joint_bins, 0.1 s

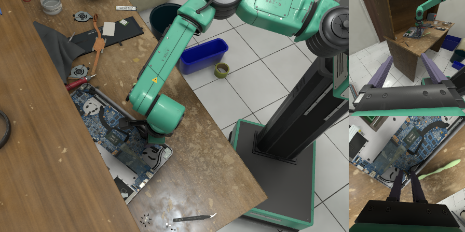R joints 63 102 -90 86 -96 69 64, 270 -542 43, -14 -19 -97, -96 -22 18, 21. L joints 29 39 -9 105 112 -88 131, 456 86 254, -4 -94 -34, -100 3 6, 80. Torso joints 717. Camera 645 -463 878, -49 -3 -87, -24 97 10

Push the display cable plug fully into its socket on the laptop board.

129 131 121 120 150 119 91 66 128 128 128 128 128 128 128 255 128
